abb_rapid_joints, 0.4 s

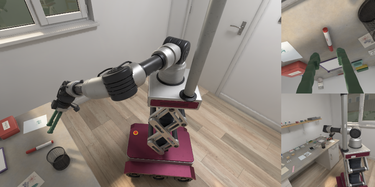R joints -60 84 -62 93 -50 -54 -89, 679 308 128, 50 37 -78, -55 83 4, 38. Torso joints 311. Camera 180 740 825, 3 -73 -68, -100 -7 3
MoveAbsJ [-60.0,83.7,-62.5,93.3,-49.5,-53.9,-88.6], vmax, fine, tool0;
g_MoveTo 37.5;
Set_torso [311.1];

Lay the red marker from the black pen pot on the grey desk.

Stop;
